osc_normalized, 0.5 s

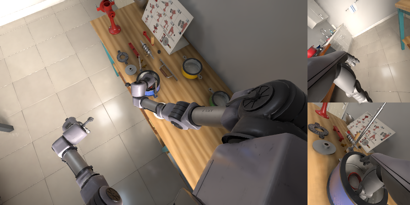R 475 -403 54, 1 -11 -99, 16 -98 11, 96, tips 10 -9 123, 28 122 116, 5 124 123, -11 40 66, -27 38 60. L 621 46 123, 0 0 -100, -100 0 0, 96, tips 15 12 123, 26 -105 124, 5 -106 125, -16 -106 122, -40 -102 103. Base. Camera 189 -45 971, 18 -28 -94, -84 -54 0

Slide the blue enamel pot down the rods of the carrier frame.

[-0.003, -0.007, -0.026, 0.000, 0.000, 0.000, -1.00, 0.015, 0.074, 0.034, -0.006, -0.041, 0.028, 0.000, -0.098, 0.038, 0.000, 0.000, 0.000, 0.000, 0.000, 0.000, 0.000, 0.000, 0.000, 0.000, 0.000, 0.000, -1.00, 0.000, 0.000, 0.000, 0.000, 0.000, 0.000, 0.000, 0.000, 0.000, 0.000, 0.000, 0.000, 0.000, 0.000, 0.000, 0.000, 0.000, 0.000]
